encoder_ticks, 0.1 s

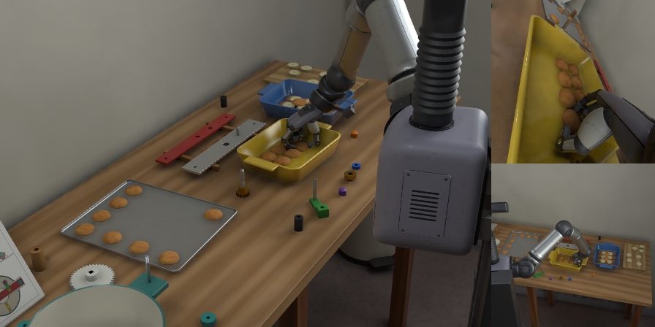R joints 149 41 -46 100 58 -43 -134, 364 -449 3, 1 0 -100, 89 45 0, 18, tips 14 18 90, 14 59 91, 6 37 57, -8 35 51. Torso joints 747. Base. Camera 17 1021 822, 27 -83 -49, -95 -30 -3
3745,2519,1524,3185,2711,1556,528,18,14,18,90,14,59,91,6,37,57,-8,35,51,747,0,0,2048

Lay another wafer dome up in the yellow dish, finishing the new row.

3744,2519,1525,3184,2710,1557,528,17,14,18,90,14,59,91,6,37,57,-8,35,50,747,0,0,2048
